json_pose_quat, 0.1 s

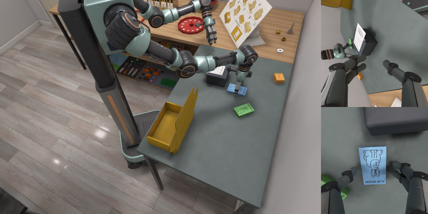R 610 -219 849, 0 0 -100, 63 77 0, 82, tips 0 -50 146, 12 49 147, -12 49 146. L 566 99 948, -3 -74 -67, 3 67 -74, 38, tips 0 28 145, 12 -27 147, -12 -27 147. Base. Camera 108 -890 1764, 4 59 -81, 97 -22 -11
{"right": {"position": [0.610, -0.219, 0.849], "rotation": [0.001, -0.336, -0.942, 0.002], "gripper": 0.082, "thumb": [0.000, -0.050, 0.146], "index": [0.012, 0.049, 0.147], "middle": [-0.012, 0.049, 0.146]}, "left": {"position": [0.566, 0.099, 0.948], "rotation": [0.009, -0.022, -0.913, 0.407], "gripper": 0.038, "thumb": [0.000, 0.028, 0.145], "index": [0.012, -0.027, 0.147], "middle": [-0.012, -0.027, 0.147]}, "base": [0.000, 0.000, 0.000]}

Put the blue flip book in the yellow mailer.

{"right": {"position": [0.610, -0.220, 0.838], "rotation": [0.000, -0.335, -0.942, 0.001]}, "left": {"middle": [-0.012, -0.026, 0.147]}}
